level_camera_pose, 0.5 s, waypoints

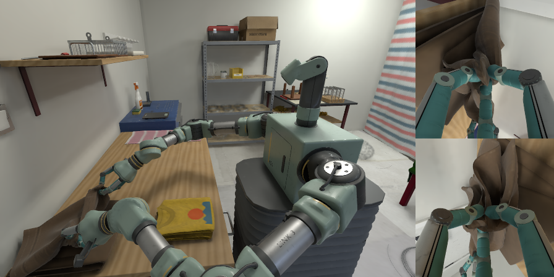R -411 487 644, -76 55 -35, 65 69 -32, 3, tips 0 -10 144, 6 5 143, -11 3 143. L -390 486 433, -83 52 20, -53 -63 -57, 6, tips 0 13 144, 5 -7 142, -11 -4 143. Base. Camera 1379, 0 39 92, 100 1 0
R397622411424555465565569468003t500500500i500500500m500500500 L403622358417552520447437443006t500500500i500500500m500500500 B500500500

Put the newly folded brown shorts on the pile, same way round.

R403627412428561468569565467012t500518488i479486483m525489482 L408627359421559515445440442011t500480488i480516482m525512482
